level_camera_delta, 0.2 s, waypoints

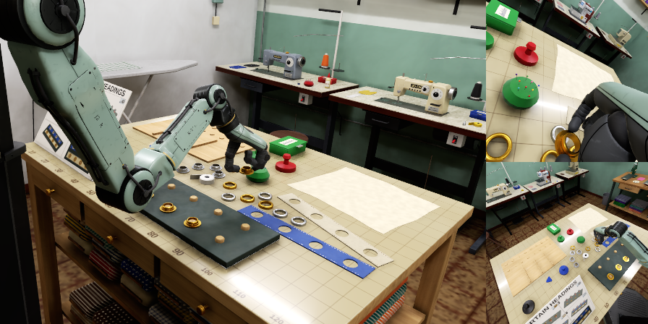R 47 514 1190, 1 100 0, 95 -1 32, 22, tips 22 28 129, 23 84 130, 8 54 76, -13 51 68. Base. Camera 595, 3 37 93, 100 -7 0

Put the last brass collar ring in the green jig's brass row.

R489498447499509501485t500504499i501495499m500500500r500500500 B500500500
